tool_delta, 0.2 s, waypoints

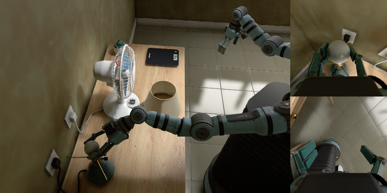R 500 889 1118, 0 100 0, 78 0 63, 120. L -211 822 414, -80 45 -39, -44 0 90, 58. Camera 1047, 0 77 64, 100 0 0

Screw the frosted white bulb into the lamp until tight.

R499500499500500500501 L498500502460481525497
